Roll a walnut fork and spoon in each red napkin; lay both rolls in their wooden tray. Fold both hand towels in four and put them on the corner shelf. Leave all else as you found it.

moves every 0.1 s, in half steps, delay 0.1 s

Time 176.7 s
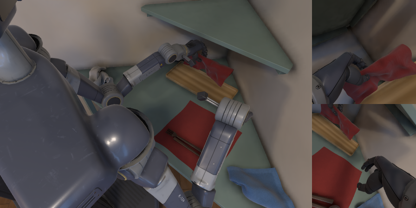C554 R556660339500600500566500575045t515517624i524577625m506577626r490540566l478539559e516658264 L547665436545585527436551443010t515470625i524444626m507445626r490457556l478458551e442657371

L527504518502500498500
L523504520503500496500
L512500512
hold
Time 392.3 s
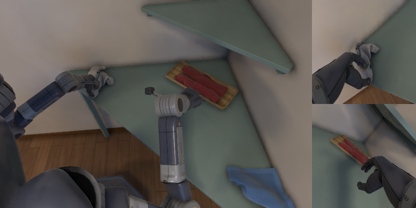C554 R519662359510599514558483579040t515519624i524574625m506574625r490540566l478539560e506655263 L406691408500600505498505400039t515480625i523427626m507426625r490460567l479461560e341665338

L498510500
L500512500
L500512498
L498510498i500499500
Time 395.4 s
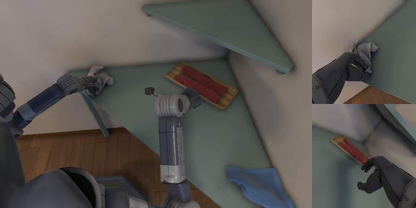C554 R519662359510598514558483579040t515519624i524574625m506574625r490540566l478539560e506655263 L406693408500600506498506400005t515461626i524437625m506445627r490460566l479461560e340664338

Lt502476490i499509497m498514493r500500497
Lr500500497l500500497
Lr500500497
Lr500500497l501500498
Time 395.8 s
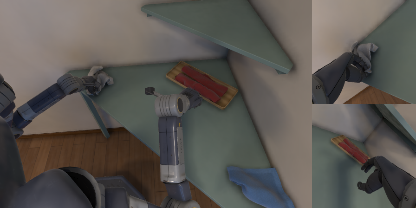C554 R519662359510599514558483579040t515519624i524574625m506574625r490540566l478539560e506655263 L406694408500600506498506400000t514459624i523442624m504447626r490460563l479461557e340664338

Lm502513494r500500497l501499498
Ll500499498
Lr500499497l500500498
Ll500500498
Ll500499498
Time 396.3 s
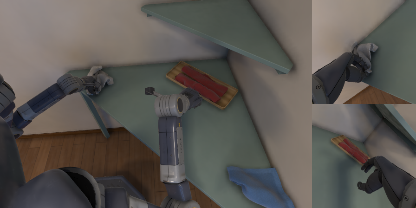C554 R519662359510598514558483579040t515519624i524574625m506574625r490540566l478539560e506655263 L406694408500600506498506400000t515459624i524442624m505447626r491460558l479460553e340664338

Lr499499499
L498498500r499499499
L500494498l500499499e496496512
L500490498498502500500r500499499e493492519
L500482498r500498499e492492523
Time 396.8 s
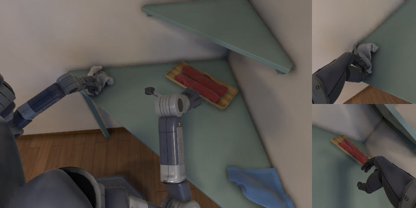C554 R519662359510599514558483579040t515519624i524574625m506574625r490540566l478539560e506655263 L406693408500600506498506400000t515459624i523442624m505446626r490459557l478459551e340664339

L500474498e499494522
L502470498
L502470500500504500500
L506468501500508500500
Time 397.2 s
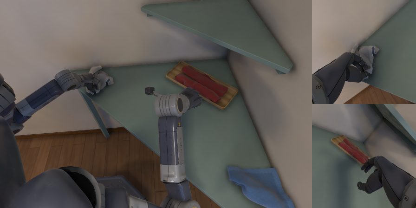C554 R519662359510599514558483579040t515519624i524574625m506574625r490540566l478539560e506655263 L407689408500600505497505400000t515459624i523442624m505446626r490457556l478458551e339663343

L508466499500512500500
L512462500500512500500t502479491
L516458501500512500500
L520456501500512500500
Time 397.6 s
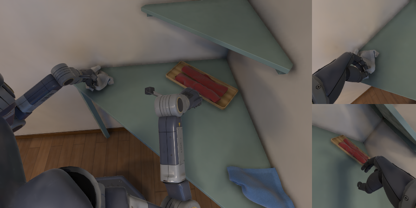C554 R519662359510599514558483579040t515519624i524574625m506574625r490540566l478539560e506655263 L408682408500600505490505401000t516459624i523442624m505446626r490457556l478458551e340662347

L522454501500512500500
L524450500500514500500
L520458499500512500500
L510478500
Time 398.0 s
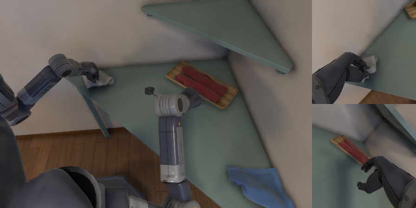C554 R519662359510599514558483579040t515519624i524574625m506574625r490540566l478539560e506655263 L414671409501600504479504402000t516459624i523442624m505447626r490457556l478458551e344660357

hold
L498500498
hold
hold
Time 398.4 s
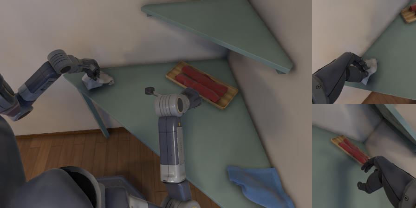C554 R519662359510599514558483579040t515519624i524574625m506574625r490540566l478539560e506655263 L415668409501600504477504403000t516459624i523442624m505447626r490457556l478458551e344659360

hold
L498500498
hold
L498500498
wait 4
L508470501502506498500e500482528
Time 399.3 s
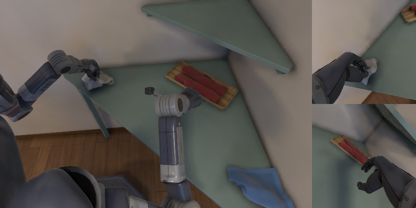C554 R519662359510599514558483579040t515519624i524574625m506574625r490540566l478539560e506655263 L415668409501600504477504403000t516459624i523442624m505447626r490457556l478458551e344659360

L516440502504512499500e504466553
L520430501504514499500e513462561
L522432499504514499500e515464559
L522434499504516499500e517462557
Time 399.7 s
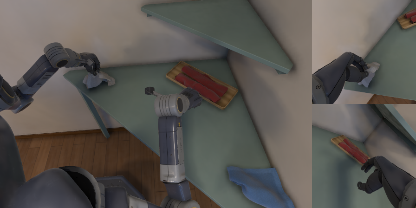C554 R519662359510599514558483579040t515519624i524574625m506574625r490540566l478539560e506655263 L418658410502600506470507405000t516459624i523442624m505447626r490457556l478458551e345653369

L525436498502516498500e520460554
L527436498502514498500e523458550
L527438496504514499500e523458546
L527438494505516497500
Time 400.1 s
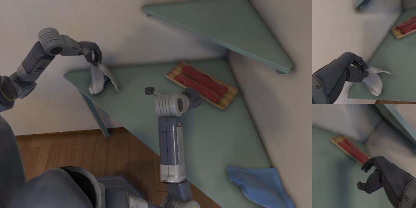C554 R519662359510599514558483579040t515519624i524574625m506574625r490540566l478539560e506655263 L423646410503600508461509408000t516458624i523442624m505447626r490457556l478458551e350644381

L529438494505518497500
L533438493505518497500
L538440492505518497500e518446537
L538442490505518497500e509434536
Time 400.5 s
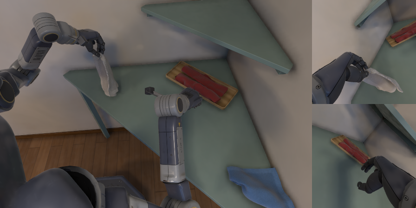C554 R519662359510599514558483579040t515519624i524574625m506574625r490540566l478539560e506655263 L430631409507599511448513415000t517458624i523442624m505447626r490457556l478458551e356635390

L538442488505518495500e518444529
L539444486505518495500e529458523
L541448484505518497500
L541452482505518497500
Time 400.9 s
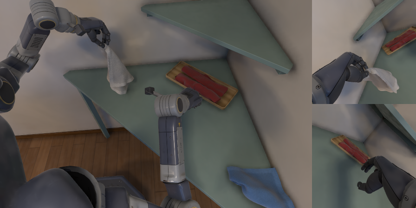C554 R519662359510599514558483579040t515519624i524574625m506574625r490540566l478539560e506655263 L439618407511598513438517424000t517458624i524441624m505447626r490457556l478458551e360623396

L540456480505518497500
L536458479505518495500
L534462477503516494500
L536466475503514496500
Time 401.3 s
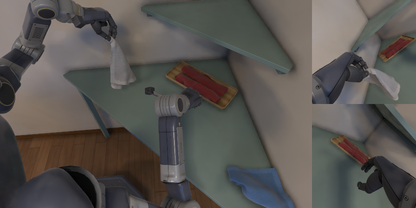C554 R519662359510599514558483579040t515519624i524574625m506574625r490540566l478539560e506655263 L448609404515598515429521432000t517458624i524441624m505447626r490457556l478458551e367616400

L539468474503514496500
L537470473503516494500e528478504
L533476473503514496500
L519486483502508498500
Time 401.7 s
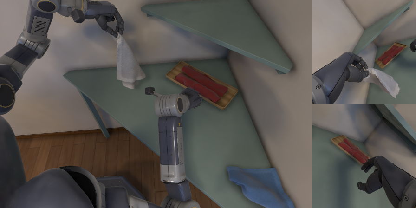C554 R519662359510599514558483579040t515519624i524574625m506574625r490540566l478539560e506655263 L456602399520597515423524441000t517458624i524441624m505447626r490457556l478458551e374611401

L507494493500504498500
L498498498
hold
hold
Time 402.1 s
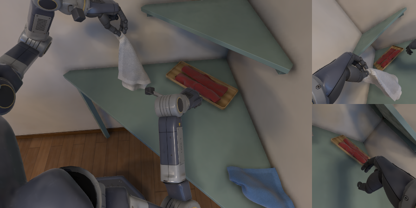C554 R519662359510599514558483579040t515519624i524574625m506574625r490540566l478539560e506655263 L460600396522597514420526446000t517458624i524441624m505447626r490457556l478458551e377610401

hold
hold
hold
hold
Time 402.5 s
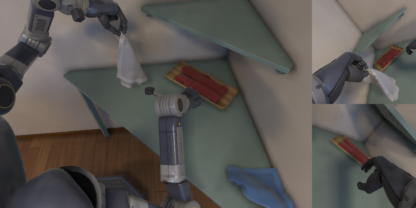C554 R519662359510599514558483579040t515519624i524574625m506574625r490540566l478539560e506655263 L460600396522597514420526446000t517458624i524441624m505447626r490457556l478458551e376610401

hold
hold
hold
hold
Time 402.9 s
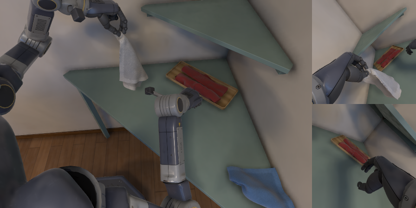C554 R519662359510599514558483579040t515519624i524574625m506574625r490540566l478539560e506655263 L460600396522597514420526446000t517458624i524441624m505447626r490457556l478458551e376610401

hold
hold
hold
hold
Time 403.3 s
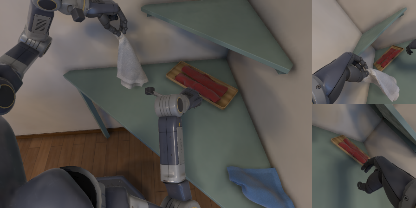C554 R519662359510599514558483579040t515519624i524574625m506574625r490540566l478539560e506655263 L460600396522597514420526446000t517458624i524441624m505447626r490457556l478458551e376610401

hold
hold
hold
hold
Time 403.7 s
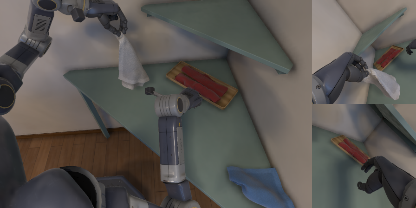C554 R519662359510599514558483579040t515519624i524574625m506574625r490540566l478539560e506655263 L460600396522597514420526446000t517458624i524441624m505447626r490457556l478458551e376610401

hold
hold
hold
hold
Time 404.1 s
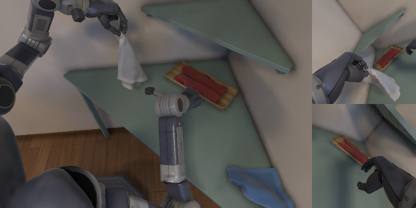C554 R519662359510599514558483579040t515519624i524574625m506574625r490540566l478539560e506655263 L460600396522597514420526446000t517458624i524441624m505447626r490457556l478458551e376610401

hold
hold
hold
hold
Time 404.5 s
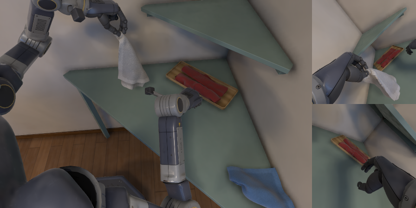C554 R519662359510599514558483579040t515519624i524574625m506574625r490540566l478539560e506655263 L460600396522597514420526446000t517458624i524441624m505447626r490457556l478458551e376610401

hold
hold
hold
hold
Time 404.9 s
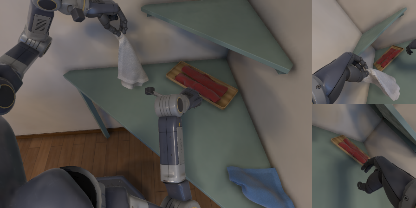C554 R519662359510599514558483579040t515519624i524574625m506574625r490540566l478539560e506655263 L460600396522597514420526446000t517458624i524441624m505447626r490457556l478458551e376610401

hold
hold
hold
hold
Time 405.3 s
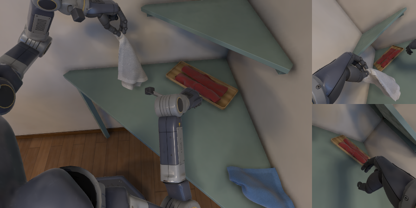C554 R519662359510599514558483579040t515519624i524574625m506574625r490540566l478539560e506655263 L460600396522597514420526446000t517458624i524441624m505447626r490457556l478458551e376610401

hold
hold
hold
hold
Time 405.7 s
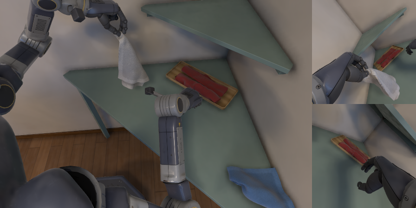C554 R519662359510599514558483579040t515519624i524574625m506574625r490540566l478539560e506655263 L460600396522597514420526446000t517458624i524441624m505447626r490457556l478458551e376610401

hold
hold
hold
hold
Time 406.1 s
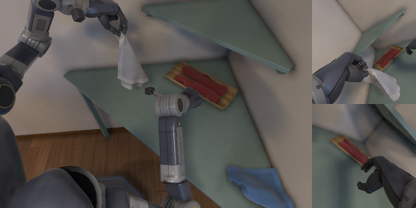C554 R519662359510599514558483579040t515519624i524574625m506574625r490540566l478539560e506655263 L460600396522597514420526446000t517458624i524441624m505447626r490457556l478458551e376610401

hold
hold
hold
hold
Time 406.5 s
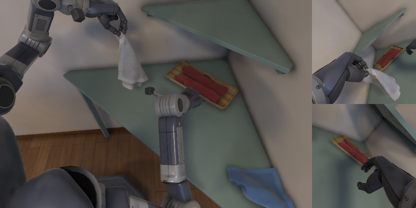C554 R519662359510599514558483579040t515519624i524574625m506574625r490540566l478539560e506655263 L460600396522597514420526446000t517458624i524441624m505447626r490457556l478458551e376610401

hold
hold
hold
hold
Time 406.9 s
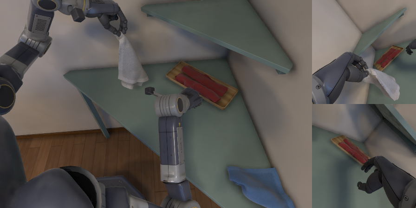C554 R519662359510599514558483579040t515519624i524574625m506574625r490540566l478539560e506655263 L460600396522597514420526446000t517458624i524441624m505447626r490457556l478458551e376610401

hold
hold
hold
hold
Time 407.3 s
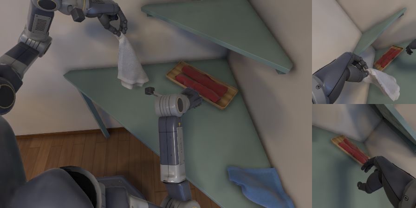C554 R519662359510599514558483579040t515519624i524574625m506574625r490540566l478539560e506655263 L460600396522597514420526446000t517458624i524441624m505447626r490457556l478458551e376610401

hold
hold
hold
hold
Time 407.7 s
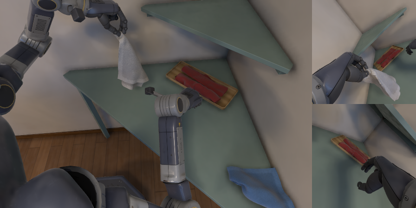C554 R519662359510599514558483579040t515519624i524574625m506574625r490540566l478539560e506655263 L460600396522597514420526446000t517458624i524441624m505447626r490457556l478458551e376610401

hold
hold
hold
hold
R500496498505498507500t500497500i500503500m500503500 L505500497500512500500
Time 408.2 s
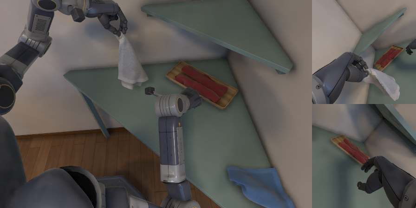C554 R519662359510599514558483579040t515519624i524574625m506574625r490540566l478539560e506655263 L460600396522597514420526446000t517458624i524441624m505447626r490457556l478458551e376610401

R502494500508498515500 L509502497500522498500
R504494501509498518500i500502500 L510502498500526498500
R504496501509498518500 L510502498500528498500
R504496501509498518500 L511502496500528498500
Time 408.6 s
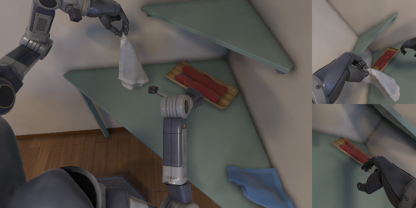C554 R520661359501598519559484579045t515517624i524577625m506577625r490540566l478539560e505656262 L462600396524596511414527457000t518458624i524441624m505447626r490457556l478458551e376613401

R504494501509498518500 L511502496500526498500
R504494501507496517500 L511502496501526496500
R504494501509496518500 L510502498498526498500
R504494501509498518500 L510502498498528498500
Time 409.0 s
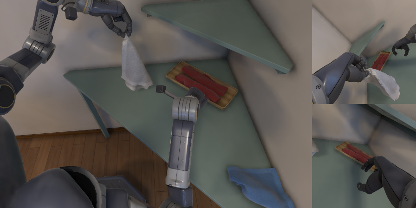C554 R520660360487596525559487580045t515517624i524577625m506577625r490540566l478539560e504657260 L464601395528596506407528476000t518457624i524440624m505447626r490457556l478458551e377618400

R504494501509498518500 L511502496500528498500e509508497
R504496501509498518500 L511502496500526498500e506502499
R504496501509498518500 L513502496500526498500e512504498
R502496500507498517500 L511502496500528498500
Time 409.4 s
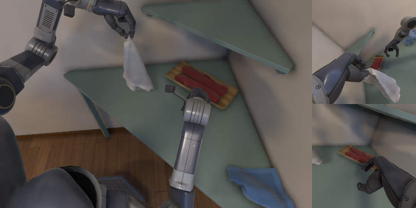C554 R521659361474591531559490580045t515517624i524577625m506577625r490540566l478539560e503658259 L467602395529596500404529495000t518457624i524440624m505448626r490457556l478458551e378620399

R502494500507498517500 L510502498500528498500
R504496501509498518500 L510502498500526498500
R504496501509496518500 L511502496498526498500
R502496500509496518500 L511502496498526498500
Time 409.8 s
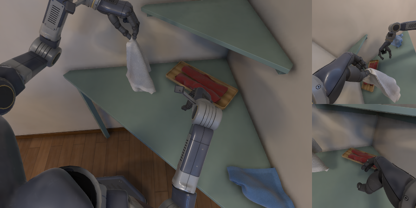C554 R521658362462585536559493580045t515517624i524577625m506577625r490540566l478539560e502658259 L470603394530595494406530515000t519457624i524440624m505448626r490457556l478458551e382621399

R504496503509498518500 L510502498500526498500
R502496502509498518500 L510502498500528498500
R502496500510498516500 L513502496500528498500
R502496500509498518500 L513502496500526498500
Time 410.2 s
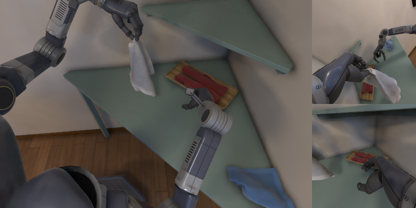C554 R522657363451577540558495581045t515517624i524577625m506577625r490540566l478539560e502659259 L473603394529595488411532532000t519457624i524440624m505448626r490457556l478458551e387620398

R504496501507498517500 L510500498500526498500
R502496502507496517500 L511502496500526498500
R502496502509496518500e504498501 L511502496500526498500
R502496502509498518500 L510502498500526498500
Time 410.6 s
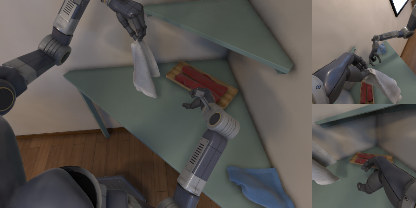C554 R522656363439566544557498582045t515517624i524577625m506577625r490540566l478539560e501659260 L476604393527594481421533551000t519457624i524440624m505448626r490457556l478458551e393618398

R502496500509498518500 L513502496500528498500
R502496502509498518500 L513502496500528498500
R502498502508498515500 L510502498500524500500
R500498500505498509500 L505500497500514500500
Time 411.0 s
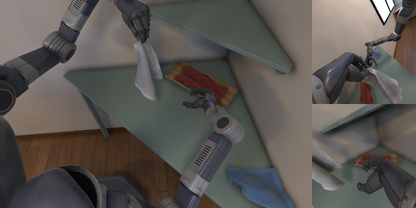C554 R522655364430554547555499583045t515517624i524577625m506577625r490540566l478539560e501660261 L479605392524594476434534567000t520457624i524440624m505449626r490457556l478458551e400614397

hold
hold
hold
hold
